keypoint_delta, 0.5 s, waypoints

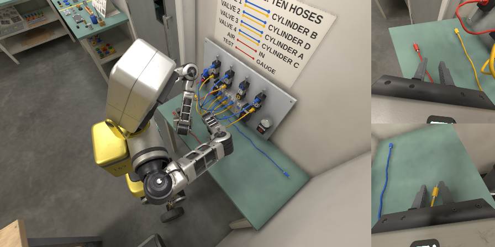R 179 938 404, 45 62 -64, -82 0 -57, 33. L -61 917 627, -3 62 79, 100 0 4, 30. Base. Camera 986, -4 84 53, 100 5 0

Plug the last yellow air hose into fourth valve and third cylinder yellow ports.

R502532505496498493494499497 L500500500500500500500500500 B500500500
